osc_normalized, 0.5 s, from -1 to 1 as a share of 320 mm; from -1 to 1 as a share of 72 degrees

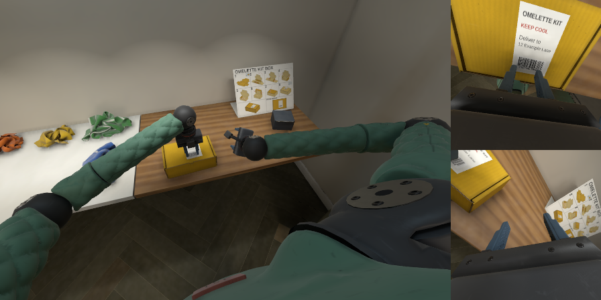R 626 -363 171, 84 -14 -52, 40 -49 77, 70. L 698 -171 102, 0 0 -100, -18 -98 0, 38. Camera 133 -45 717, 60 -32 -73, -48 -88 0

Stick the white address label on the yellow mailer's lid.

[-0.002, 0.001, 0.002, 0.000, 0.000, 0.000, -0.27, 0.010, 0.355, 0.195, 0.001, 0.001, -0.148, -0.09]
